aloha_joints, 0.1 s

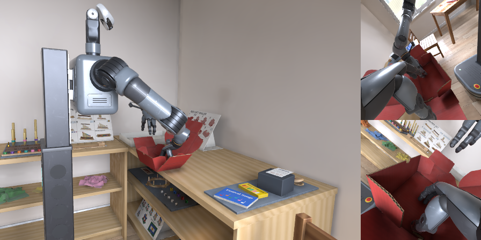R joints 43 34 -70 92 80 -49 -42, 452 28 780, -6 0 -100, -10 100 0, 55, tips 17 11 124, 27 82 125, 6 82 125, -13 40 67. L joints 20 87 -36 129 104 -52 -48, 416 226 942, -1 3 -100, -12 99 3, 96, tips 18 12 122, 29 -105 124, 6 -106 125, -13 -41 67. Torso joints 716. Base. Camera -182 -1169 1216, 51 85 -13, 86 -51 3
[0.341, 1.521, -0.621, 2.247, 1.817, -0.905, -0.836, 1.00, 0.018, 0.012, 0.122, 0.029, -0.105, 0.124, 0.006, -0.106, 0.125, -0.013, -0.041, 0.067, 0.752, 0.595, -1.226, 1.613, 1.397, -0.858, -0.726, 0.57, 0.017, 0.011, 0.124, 0.027, 0.082, 0.125, 0.006, 0.082, 0.125, -0.013, 0.040, 0.067, 0.716, 0.000, 0.000, 0.000]

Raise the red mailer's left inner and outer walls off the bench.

[0.326, 1.506, -0.641, 2.276, 1.779, -0.886, -0.839, 1.00, 0.017, 0.009, 0.123, 0.029, -0.104, 0.124, 0.006, -0.104, 0.125, -0.013, -0.040, 0.067, 0.755, 0.589, -1.235, 1.600, 1.396, -0.869, -0.723, 0.57, 0.017, 0.011, 0.124, 0.027, 0.082, 0.125, 0.006, 0.083, 0.126, -0.013, 0.040, 0.067, 0.716, 0.000, 0.000, 0.000]
